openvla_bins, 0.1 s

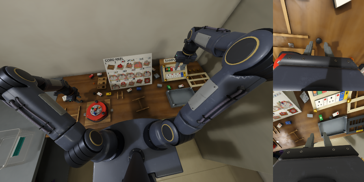R 298 -161 638, 0 50 87, 100 1 -1, 31. L -507 74 802, 0 50 87, -16 -86 49, 38. Base. Camera 1589, 0 -50 -87

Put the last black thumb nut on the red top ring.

128 128 128 128 128 128 72 128 129 130 128 128 128 89 128 128 128
